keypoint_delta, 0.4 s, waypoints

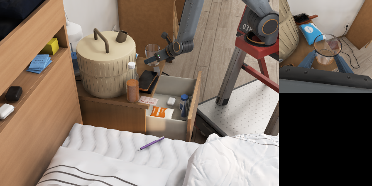R 36 1056 1648, -53 63 58, 74 1 67, 73. Camera 1638, -2 62 79, 100 3 0

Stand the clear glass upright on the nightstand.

R500513500476500479521499521
